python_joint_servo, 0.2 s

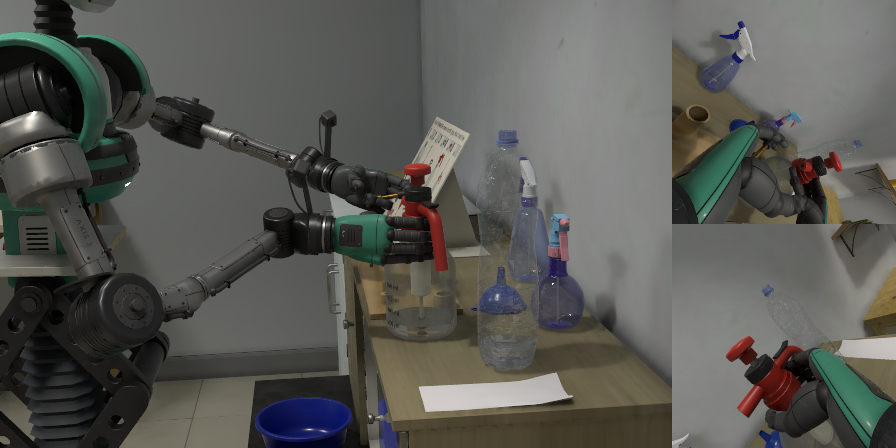R joints 20 18 -49 104 125 63 -24, 560 -42 1034, 88 45 -14, 47 -88 9, 50, tips 18 15 124, 22 80 125, 4 80 125, -12 83 121, -27 89 109. L joints 54 64 -74 110 30 1 139, 516 78 1076, 11 -99 -4, -96 -12 26, 74, tips 15 -4 124, 25 -89 126, 6 -96 124, -10 -40 67, -21 -39 59. Torso joints 339. Base. Camera 363 -1371 1331, 5 98 -21, 100 -6 -5
right.servo_j([0.347, 0.309, -0.848, 1.821, 2.186, 1.097, -0.417])
right.gripper.move(0.050)
right.move_thumb(0.018, 0.015, 0.124)
right.move_index(0.022, 0.080, 0.125)
right.move_middle(0.004, 0.080, 0.125)
right.move_ring(-0.012, 0.083, 0.121)
right.move_little(-0.027, 0.089, 0.109)
left.servo_j([0.951, 1.109, -1.294, 1.919, 0.517, 0.022, 2.429])
left.gripper.move(0.074)
left.move_thumb(0.015, -0.004, 0.124)
left.move_index(0.025, -0.089, 0.126)
left.move_middle(0.006, -0.096, 0.124)
left.move_ring(-0.010, -0.040, 0.067)
left.move_little(-0.021, -0.039, 0.059)
torso.move(0.339)
base.move(0.000, 0.000, 0.000)

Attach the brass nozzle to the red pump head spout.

right.servo_j([0.345, 0.311, -0.847, 1.819, 2.187, 1.098, -0.414])
right.gripper.move(0.035)
right.move_thumb(0.017, 0.033, 0.121)
right.move_index(0.021, 0.072, 0.124)
right.move_middle(0.004, 0.076, 0.125)
right.move_ring(-0.012, 0.081, 0.121)
right.move_little(-0.028, 0.089, 0.109)
left.servo_j([0.953, 1.108, -1.296, 1.919, 0.517, 0.021, 2.429])
left.gripper.move(0.096)
left.move_thumb(0.015, 0.008, 0.124)
left.move_index(0.010, -0.125, 0.113)
left.move_middle(0.018, -0.097, 0.125)
left.move_ring(-0.010, -0.040, 0.065)
